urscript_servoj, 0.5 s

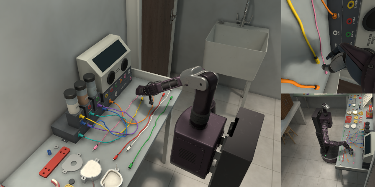R joints 78 71 -102 101 23 -51 33, 535 -411 46, 19 -62 -76, 96 29 0, 10, tips 13 23 104, 13 55 106, 5 37 62, -8 34 55, -18 33 50. Torso joints 664. Base. Camera -82 630 1012, 41 -67 -62, -85 -52 0
servoj([1.3589, 1.2348, -1.7721, 1.7687, 0.3966, -0.8879, 0.5840])
rq_move(223)
set_thumb([0.013, 0.023, 0.104])
set_index([0.013, 0.055, 0.106])
set_middle([0.005, 0.037, 0.062])
set_ring([-0.008, 0.034, 0.055])
set_little([-0.018, 0.033, 0.050])
set_torso([0.664])
set_base([0.000, 0.000, 0.0000])

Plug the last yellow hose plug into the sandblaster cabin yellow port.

servoj([1.2727, 1.1971, -1.7728, 1.7213, 0.3017, -0.8498, 0.6715])
set_thumb([0.013, 0.024, 0.104])
set_index([0.013, 0.056, 0.105])
set_base([0.000, 0.000, 0.0004])
